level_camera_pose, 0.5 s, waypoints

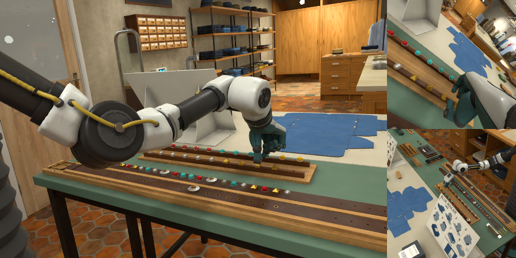R 153 305 718, 0 100 0, 52 0 86, 9, tips 18 30 106, 18 64 108, 6 43 74, -10 40 66, -21 39 60. Base. Camera 343, -3 27 96, 100 10 0
R538576430500600500552500586009t500500500i500500500m500500500r500500500l500500500 B500500500

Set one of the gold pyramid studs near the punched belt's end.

R535579431500600500552500586009r500500499
